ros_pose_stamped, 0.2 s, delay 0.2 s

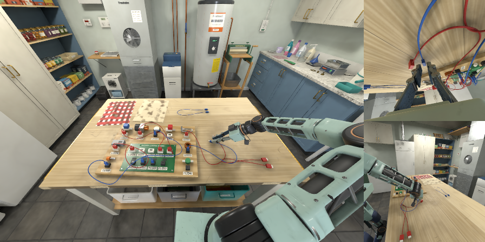R 524 -49 39, 18 65 -74, -96 27 0, 19. Base. Camera 3 140 674, 73 5 -68, 6 -100 0
pose: {position: {x: 0.5239, y: -0.0492, z: 0.0392}, orientation: {x: -0.562, y: 0.743, z: 0.219, w: 0.289}}
gripper: {position: 0.0189}
base: {forward: 0.0000, left: 0.0000, turn_left: 0.000}

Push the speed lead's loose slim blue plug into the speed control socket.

pose: {position: {x: 0.5240, y: -0.0467, z: 0.0262}, orientation: {x: -0.562, y: 0.744, z: 0.218, w: 0.289}}
base: {forward: 0.0000, left: 0.0001, turn_left: 0.000}
